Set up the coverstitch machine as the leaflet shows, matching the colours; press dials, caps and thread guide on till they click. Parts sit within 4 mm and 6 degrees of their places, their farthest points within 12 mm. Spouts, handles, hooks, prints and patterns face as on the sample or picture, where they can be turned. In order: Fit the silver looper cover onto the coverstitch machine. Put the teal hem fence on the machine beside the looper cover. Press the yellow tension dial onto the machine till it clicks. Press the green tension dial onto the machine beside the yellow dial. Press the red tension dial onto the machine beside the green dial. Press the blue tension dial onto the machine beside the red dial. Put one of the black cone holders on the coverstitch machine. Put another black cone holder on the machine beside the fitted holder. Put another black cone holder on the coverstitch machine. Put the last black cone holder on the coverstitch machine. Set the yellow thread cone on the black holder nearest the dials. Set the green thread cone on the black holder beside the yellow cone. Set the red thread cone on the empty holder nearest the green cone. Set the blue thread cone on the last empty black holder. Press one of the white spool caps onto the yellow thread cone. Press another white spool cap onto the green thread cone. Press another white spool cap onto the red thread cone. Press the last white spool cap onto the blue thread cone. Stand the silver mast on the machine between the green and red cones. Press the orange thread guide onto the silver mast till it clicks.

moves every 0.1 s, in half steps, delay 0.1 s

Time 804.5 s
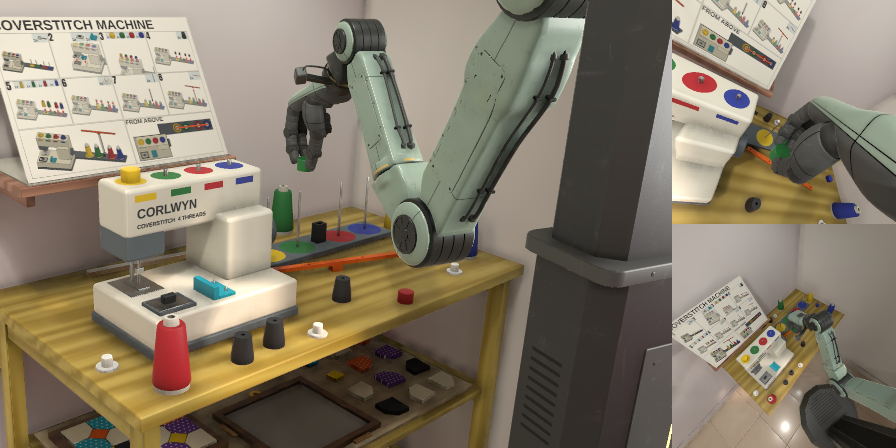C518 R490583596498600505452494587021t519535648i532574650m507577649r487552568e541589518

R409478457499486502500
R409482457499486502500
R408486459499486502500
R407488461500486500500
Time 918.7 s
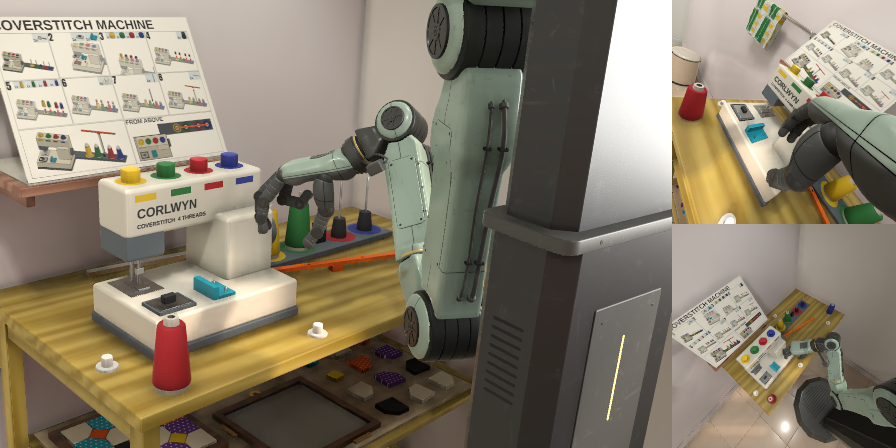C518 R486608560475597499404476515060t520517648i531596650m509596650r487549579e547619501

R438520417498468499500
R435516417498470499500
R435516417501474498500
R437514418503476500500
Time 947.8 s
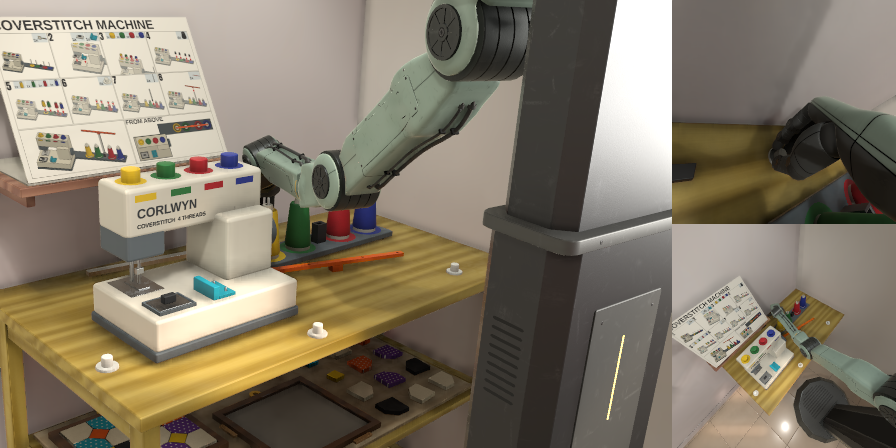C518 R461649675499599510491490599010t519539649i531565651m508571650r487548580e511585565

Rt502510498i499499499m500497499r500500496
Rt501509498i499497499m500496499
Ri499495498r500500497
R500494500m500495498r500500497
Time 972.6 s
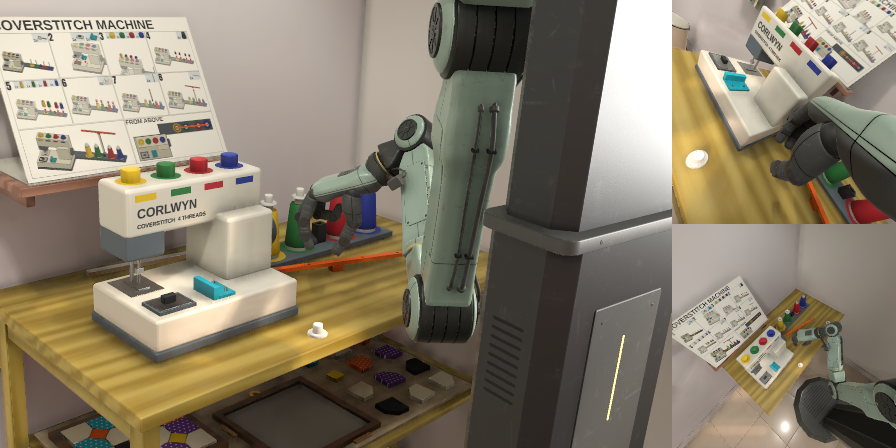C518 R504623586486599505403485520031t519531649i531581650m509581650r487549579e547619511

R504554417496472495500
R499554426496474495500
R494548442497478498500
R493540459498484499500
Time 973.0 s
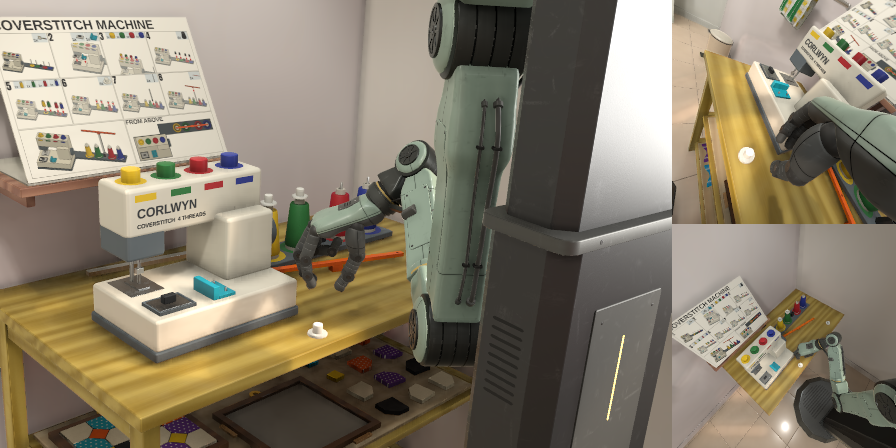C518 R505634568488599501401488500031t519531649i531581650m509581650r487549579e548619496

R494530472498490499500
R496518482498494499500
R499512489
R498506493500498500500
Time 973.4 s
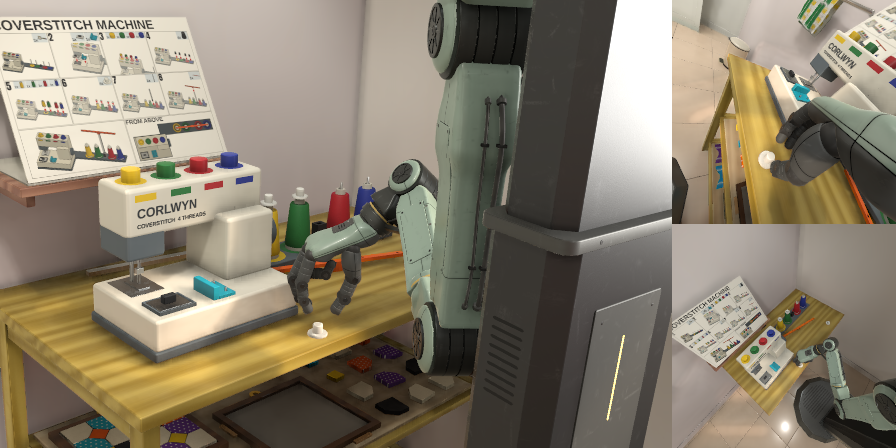C518 R504641561489599499401489491031t519531649i531581650m509581650r487549579e549619490

hold
R500500500
hold
hold
R500508500
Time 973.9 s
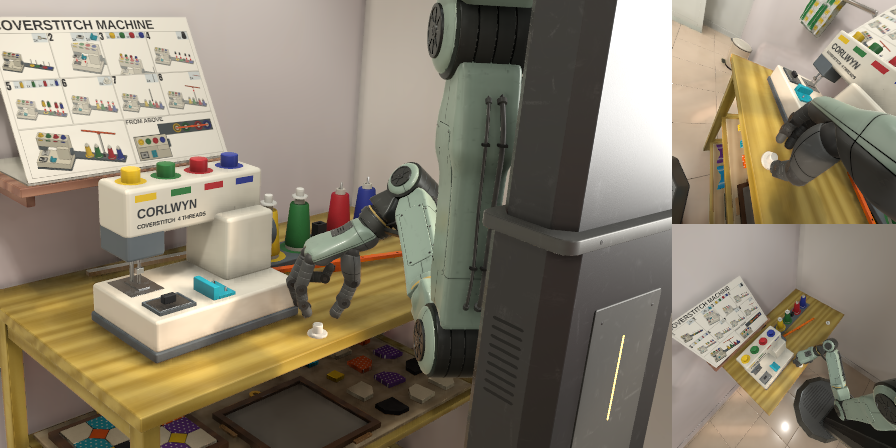C518 R503641560489599499401489490031t519531649i531581650m509581650r487549579e549619489

R500516500
R498522499
R500524500
R500522500
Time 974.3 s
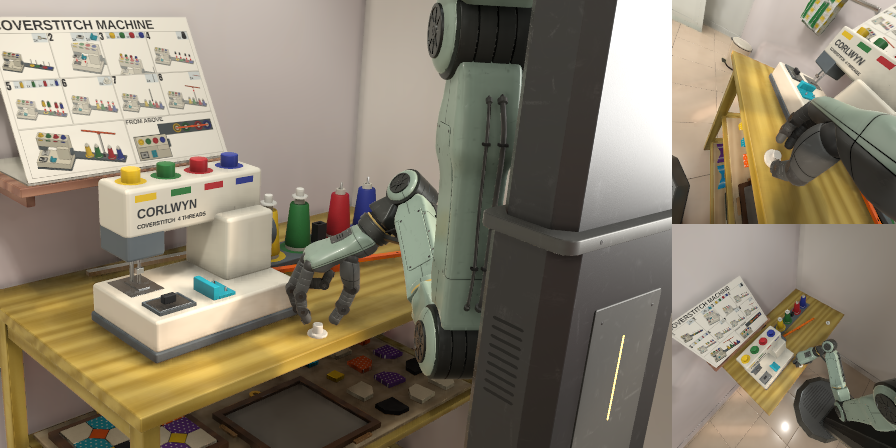C518 R503645560489599499401489490031t519531649i531581650m509581650r487549579e550619488

R500516500t500502500i500498500m499498500
R500510500t500505500i500494500m499495500
R500504500t500505500m500495500
Rt500505500i500494500m500495500
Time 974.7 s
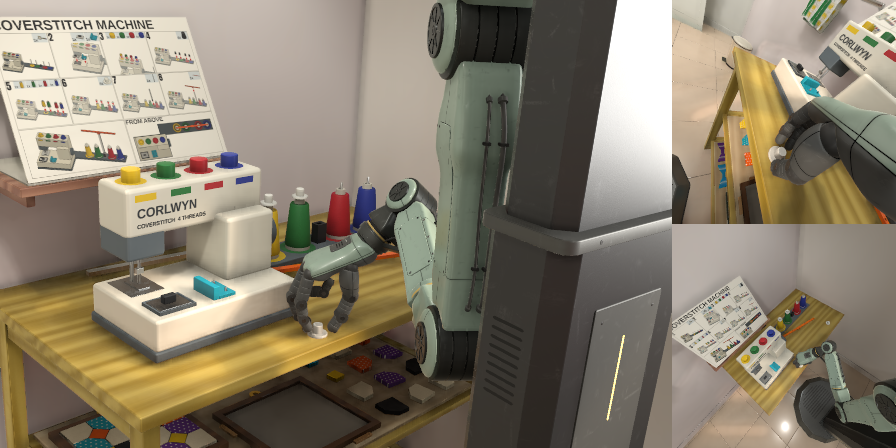C518 R503648560489599499401489491025t519534649i531577650m508578650r487549579e550619487

R500500500t500504500i500494500m500495500
Rt500504500i500494500m500495500
Rt500504500i500494500m500495500
Rt500504500i500494500m500495500
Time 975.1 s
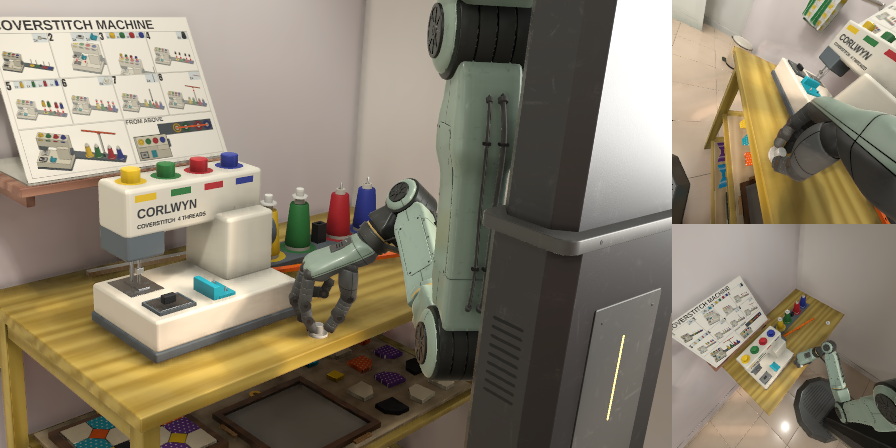C518 R503649560489599499401489491012t520539649i531569650m508571650r487549579e550619487

Rt500499500i500494500m500495500
Rt500503499i500498499m500499499
Rt501509497i499497498m500498498r500500498
Rt501515496i499497498m500497498r500500496
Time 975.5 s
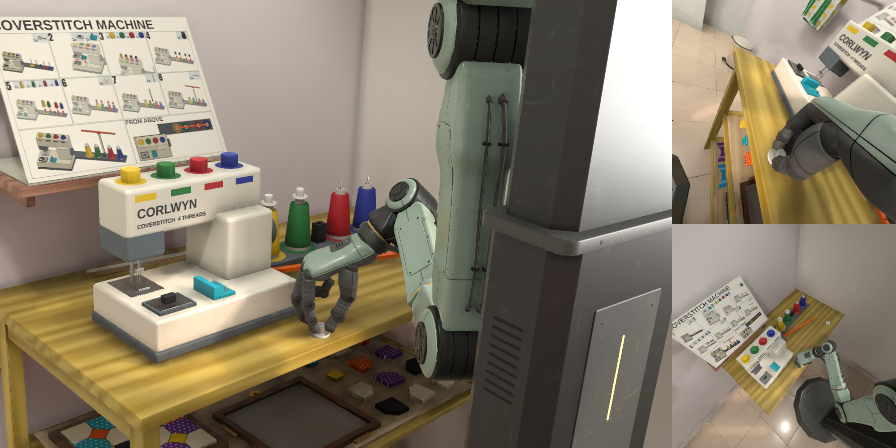C518 R503648560489599499401489491010t519539649i531566650m508569650r487549579e550619487

Ri499495498m500495498
Ri499494498m499494498r500500496
Ri498493498m499493497r500500497
Rr500500497
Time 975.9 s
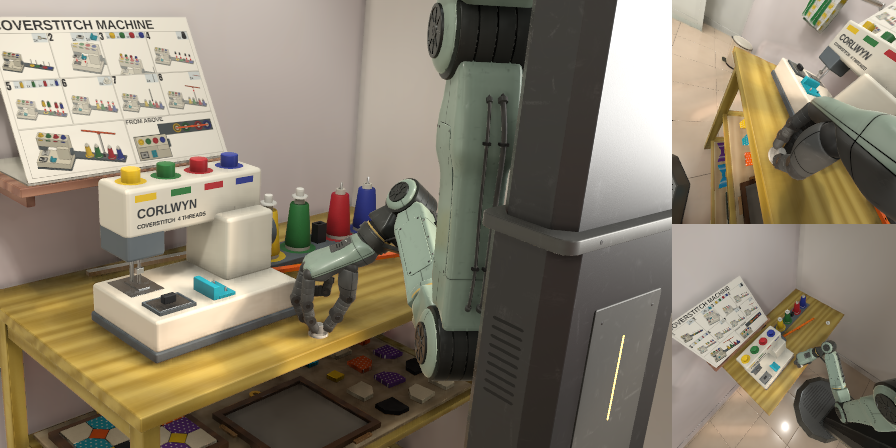C518 R503648560489599499401489491007t520542648i531567650m508569650r487549574e550619487

Rr500501497
hold
R500492500r500501497
R500482500
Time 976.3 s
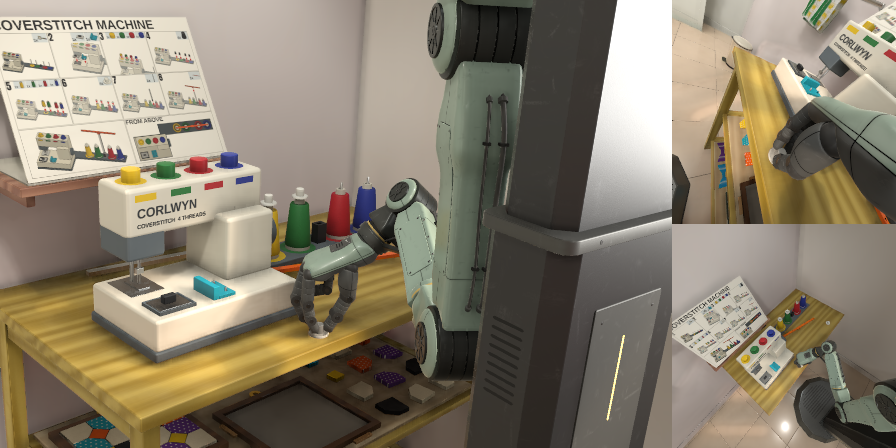C518 R503648560489599499401489491007t520541648i530567650m508569650r487550571e550619487

R500474503500502500500r500501497
R503468510500504500500
R510462530500508500500
R515458555500516500500
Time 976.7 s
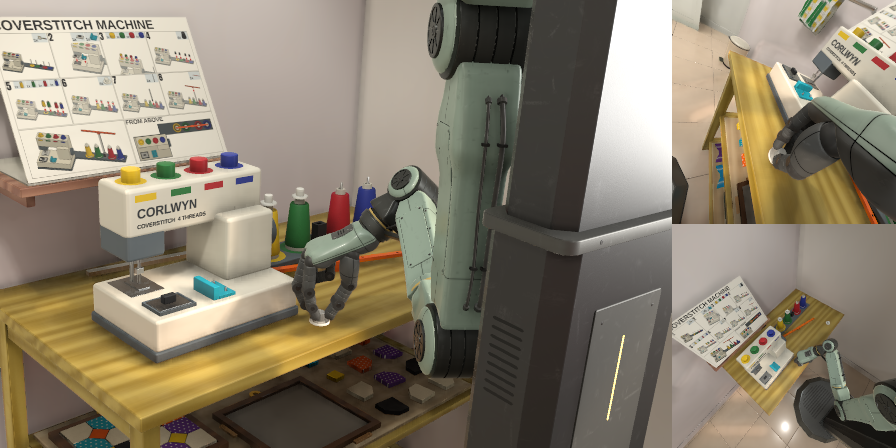C518 R504642561489599499401489493007t520541648i530566650m508569650r487551568e549619489

R518456578500522500500
R521460590500526500500
R519466596500530500500
R514468597500530500500
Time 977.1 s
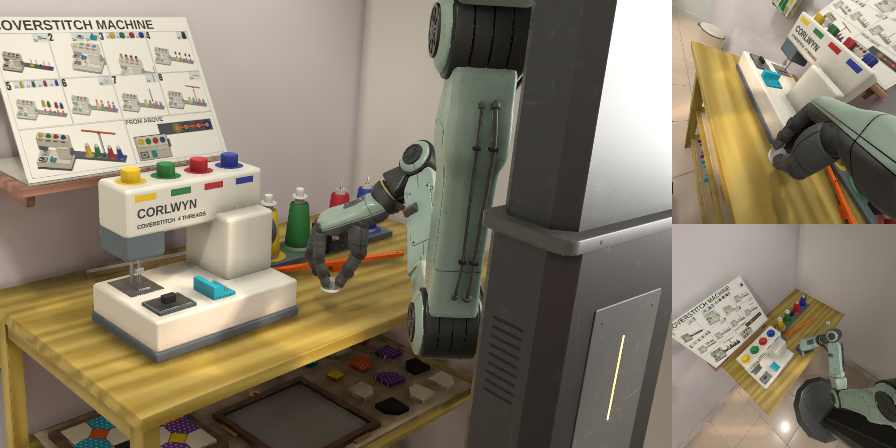C518 R509632582489599501402489514007t520541648i530566650m508569650r487551568e548619507

R510468599502528501500
R503468601503530500500
R498470600501530498500
R496472600501530498500
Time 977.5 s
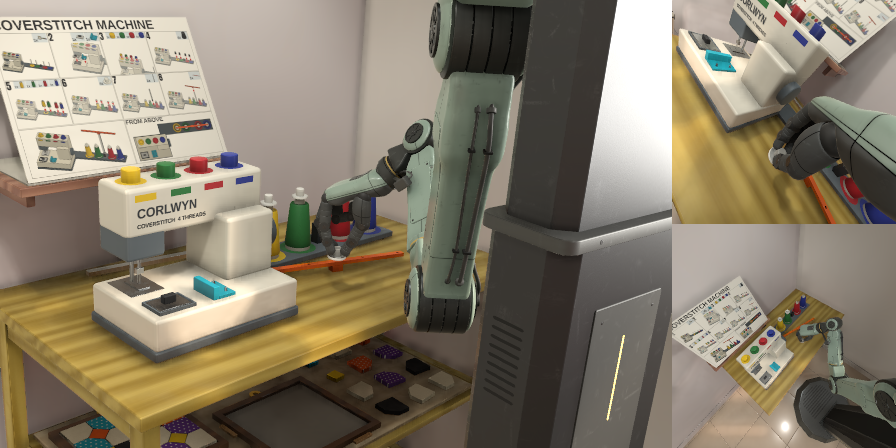C518 R510626602489599503406489533007t520541648i530566650m508569650r487551568e548617519

R496472600503530500500
R498472600502528501500
R500472601502528501500
R500472601503530500500
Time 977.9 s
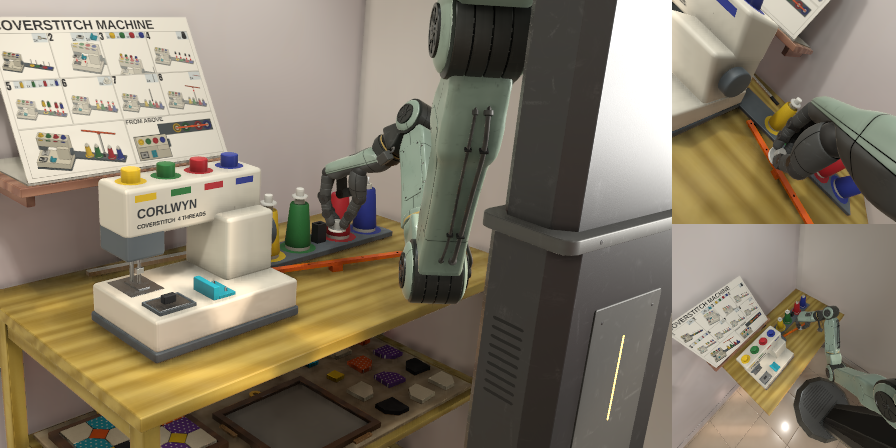C518 R510619624490599505416489553007t520541648i530566650m508569650r487551568e547612535

R501472600503530500500
R501472600503530500500
R501470600503530500500
R501470600503530500500
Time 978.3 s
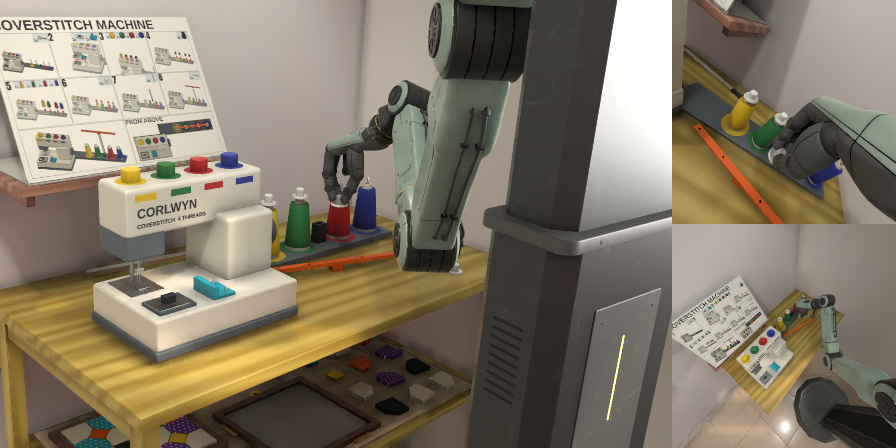C518 R510613647491599507430489570007t520541648i530566650m508569650r487551568e545605550

R500472601503530500500
R500476598502528497500
R499484586502526497500
R500492571503522500500
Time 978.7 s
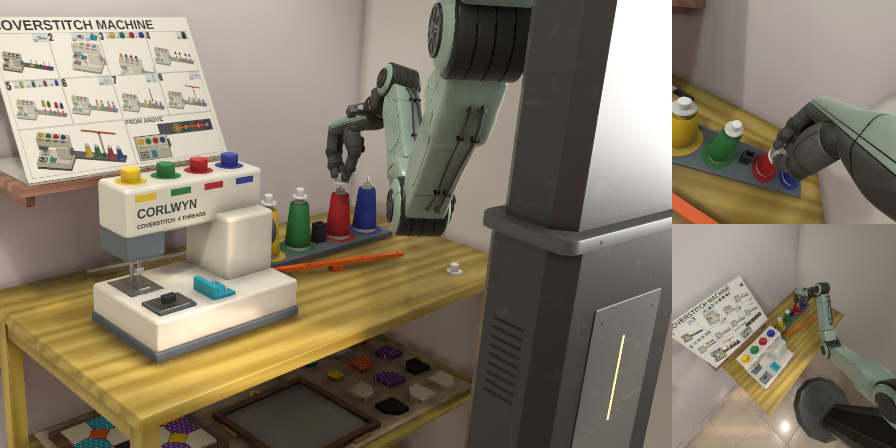C518 R511607669494599508447490584007t520541648i530566650m508569650r487551568e542595565

R501500551503516500500
R501504534503510500500
R501506521503506500500
R500502513503504500500
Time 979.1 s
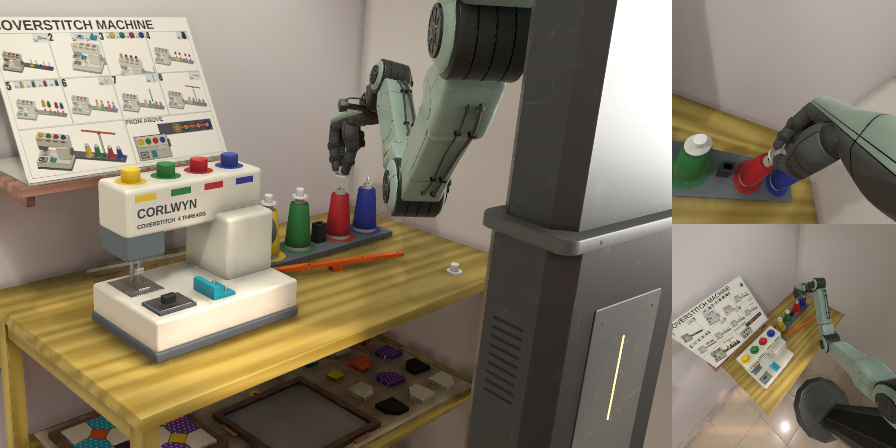C518 R511607680495599509457490589007t520541648i530566650m508569650r487551568e540588572

hold
R499502502
hold
R500500500
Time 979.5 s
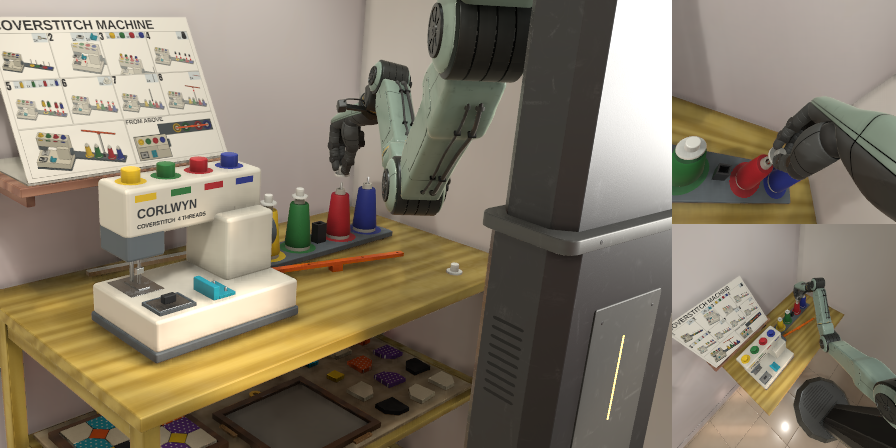C518 R511607681495599510457489590007t520541648i530566650m508569650r487551568e540588572

Rt499512496m500495498r500501500
hold
R500502500
R500508500
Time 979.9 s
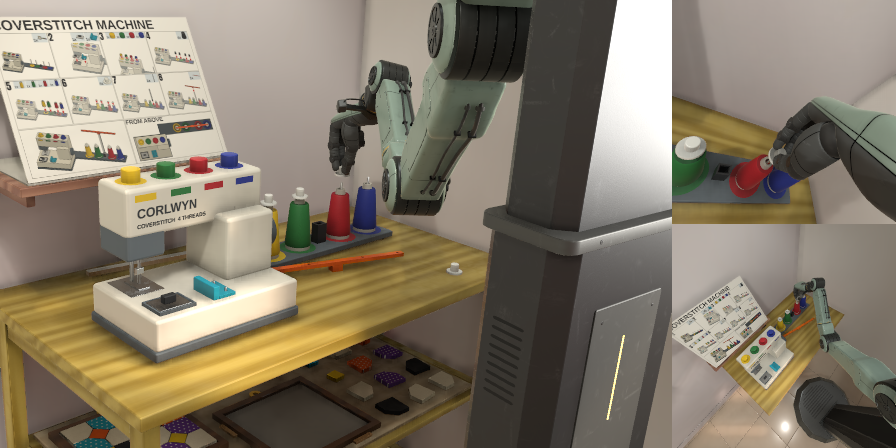C518 R511607681495599510457489590007t519541648i530566650m508569650r487552568e540588572

R499516502498500499500
R499520502
R499518502
R498516499
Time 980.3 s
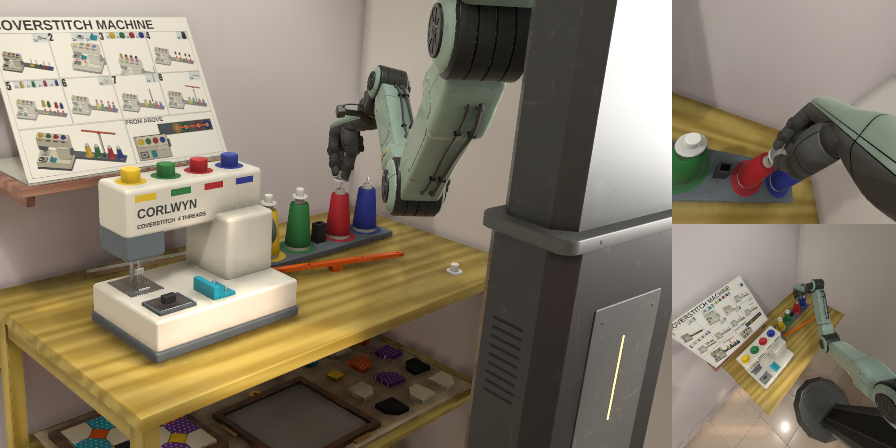C518 R511611681495599509457490590007t518541648i530566650m508569650r487552568e540588571

R498516499
R500520500t502512497
R500524500
R499526502498500499500
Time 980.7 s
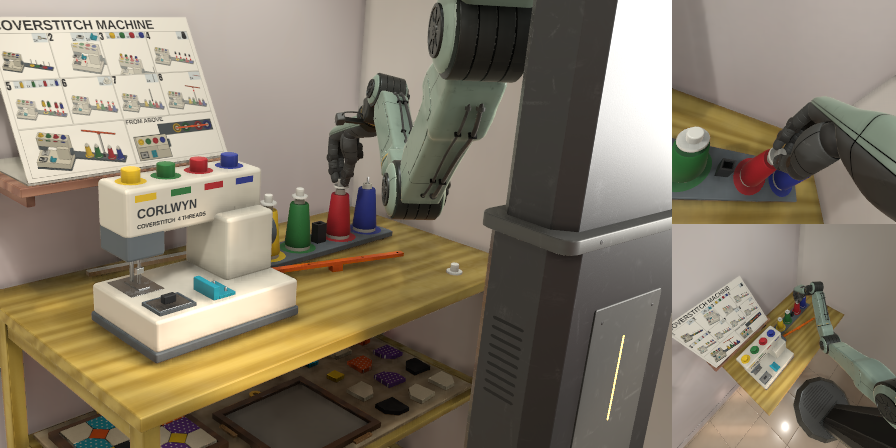C518 R511615681495599509457490590007t519541648i530566650m508569650r487552568e540589570

R500530500
R500538500497500498500
R499544502
R499544502494500498500
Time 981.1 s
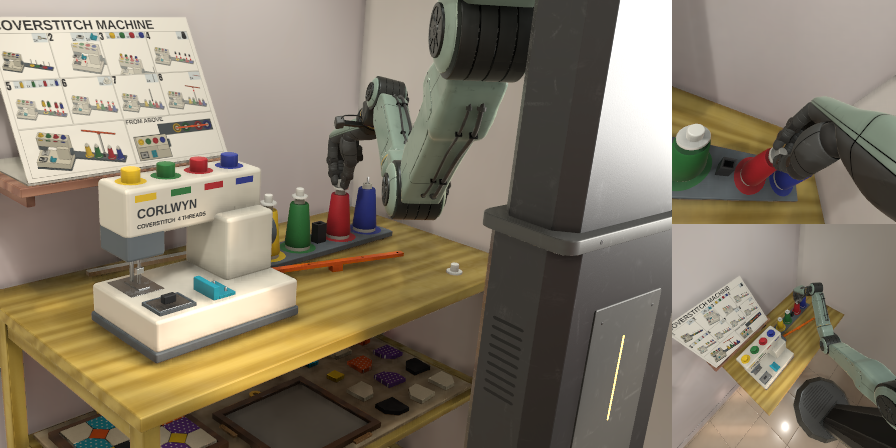C518 R511615681496599510457490590007t519541649i530565650m508568649r487552568e540589570

hold
hold
R500540503497500500500
R500526500499500502500
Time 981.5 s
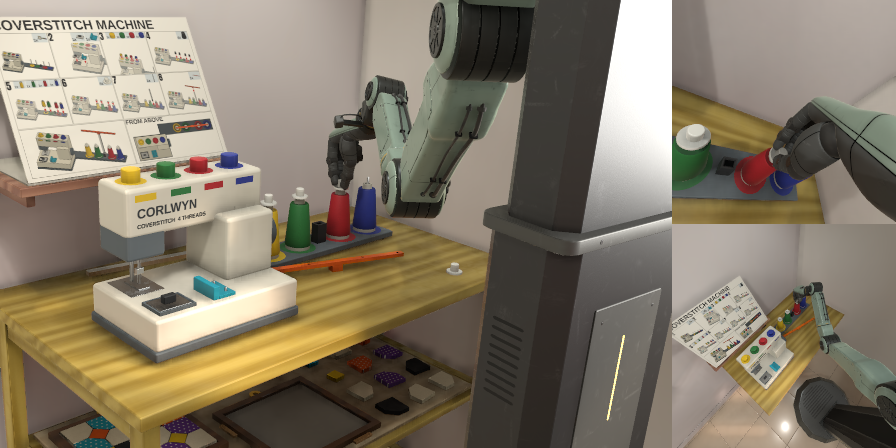C518 R511616681496600509457490590007t519541648i530565650m508569649r487552568e540589571

R500512500500500500500
R499502502500500500500
R500494500502500501500
R500494500
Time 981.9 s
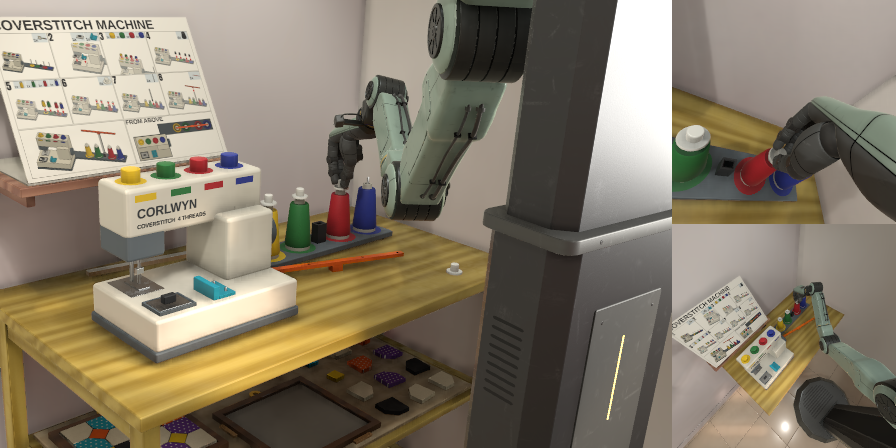C518 R511615681496599509458490590008t519541649i530565650m508569650r487552568e540589570

R499494502
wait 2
Rt501506498i500497499m500497499
Rt500501500i500501500m500499500
Rt500499500m500501500
hold
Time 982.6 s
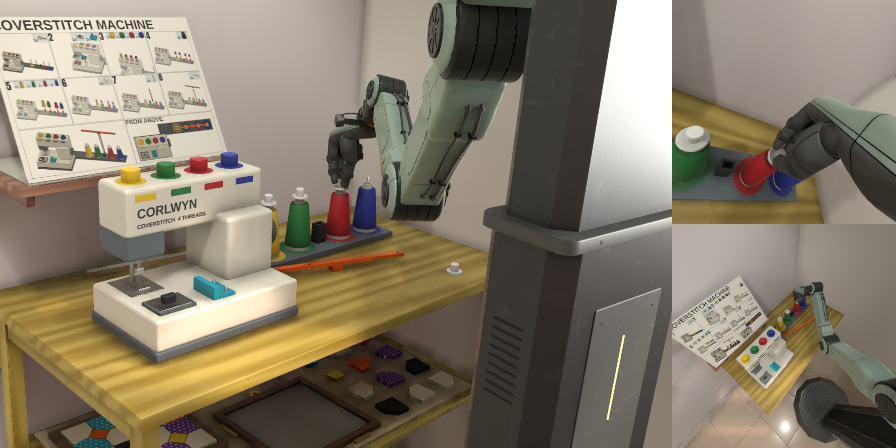C518 R511614681496599510458489590010t519539649i531567650m508569650r487552568e540590570

R500496500t500500499i500501500m500502500
Rt500500499i500502500m500502500
Rt500496500i500505500m500505500r500500501
Rt501493500i500511500m500508500r500498505
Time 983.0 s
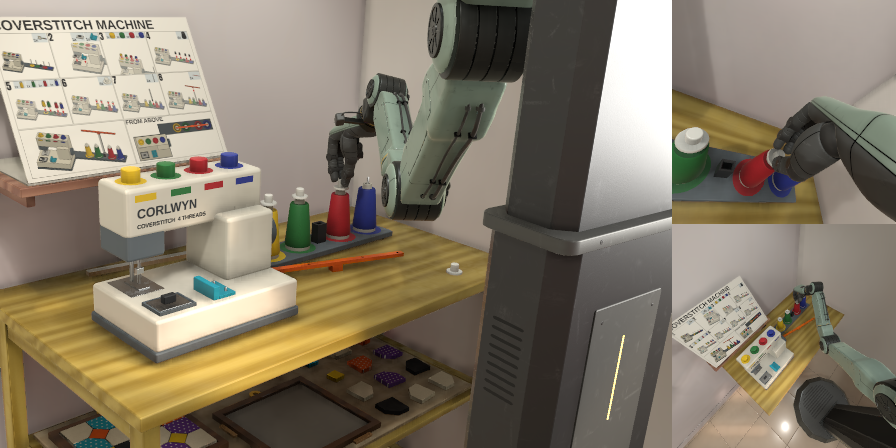C518 R511614681496599510458489590013t519538648i530568650m508571650r487552568e540589570

Ri500510500r500499506
Rt501498500r500499506
Rt500501500r500499506
Rr500498505
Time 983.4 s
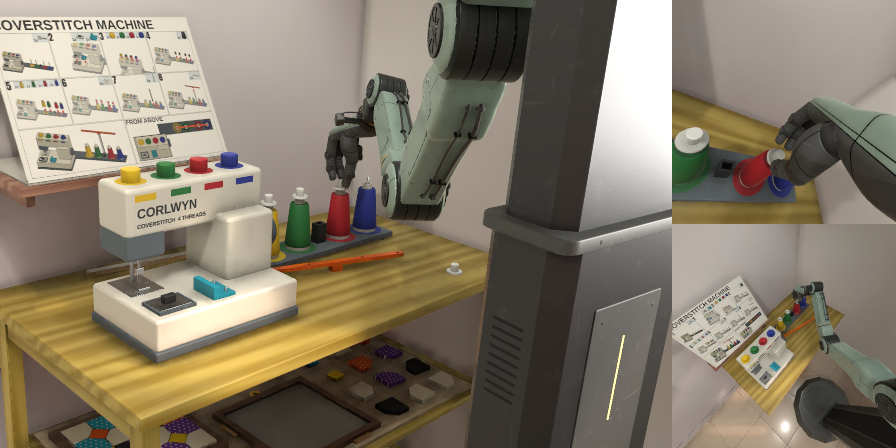C518 R511614681496599510458489590028t520532649i530579650m508579650r487550575e540589570

Rr500499504
hold
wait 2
R500494500
R500482500
